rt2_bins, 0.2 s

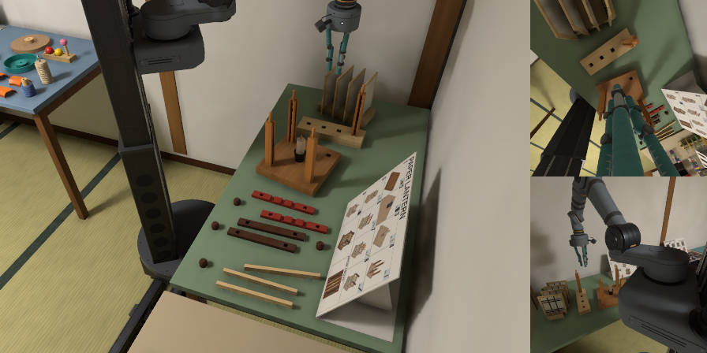R 569 -104 322, -1 1 -100, 90 -44 -1, 25. Base. Camera 46 -1245 999, 18 70 -69, 97 -24 0

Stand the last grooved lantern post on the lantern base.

0 169 127 127 128 129 113 204 128 128 128
